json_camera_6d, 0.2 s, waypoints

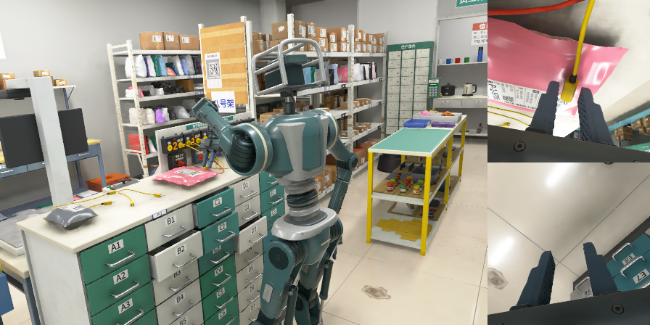R 439 482 1826, 7 97 24, -94 14 -29, 34. L -171 11 1683, -23 94 -25, 85 7 -52, 23. Base. Camera 1515, -6 -97 -24
{"right": {"position": [0.439, 0.482, 1.826], "rotation": [0.319, 0.204, -0.925, -0.945, 0.142, -0.295], "gripper": 0.034}, "left": {"position": [-0.171, 0.011, 1.683], "rotation": [0.475, 0.328, 0.816, 0.850, 0.070, -0.523], "gripper": 0.023}, "base": [0.000, 0.000, 0.000]}

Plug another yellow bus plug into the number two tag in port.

{"right": {"position": [0.439, 0.481, 1.826], "rotation": [0.319, 0.204, -0.925, -0.945, 0.143, -0.295], "gripper": 0.034}, "left": {"position": [-0.171, 0.014, 1.684], "rotation": [0.482, 0.327, 0.813, 0.846, 0.068, -0.529], "gripper": 0.023}, "base": [0.000, 0.000, 0.000]}
